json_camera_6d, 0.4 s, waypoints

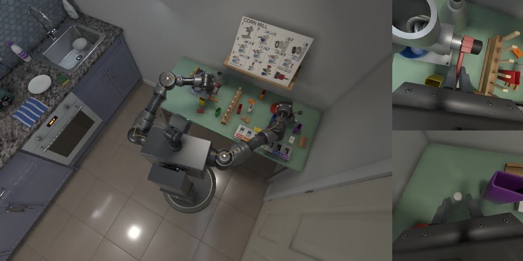R 759 -85 1571, 67 27 69, 2 92 -38, 41. L 128 -302 1552, 25 0 97, 88 42 -23, 9. Base. Camera 1489, -5 -38 -92
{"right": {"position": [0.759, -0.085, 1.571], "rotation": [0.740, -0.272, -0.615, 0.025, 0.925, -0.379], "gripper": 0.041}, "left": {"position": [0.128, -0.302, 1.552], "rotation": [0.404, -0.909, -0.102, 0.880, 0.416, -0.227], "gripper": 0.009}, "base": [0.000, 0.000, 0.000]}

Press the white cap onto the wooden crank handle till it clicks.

{"right": {"position": [0.759, -0.085, 1.572], "rotation": [0.739, -0.272, -0.616, 0.025, 0.925, -0.378], "gripper": 0.041}, "left": {"position": [0.127, -0.303, 1.550], "rotation": [0.401, -0.910, -0.108, 0.881, 0.415, -0.226], "gripper": 0.007}, "base": [0.000, 0.000, 0.000]}
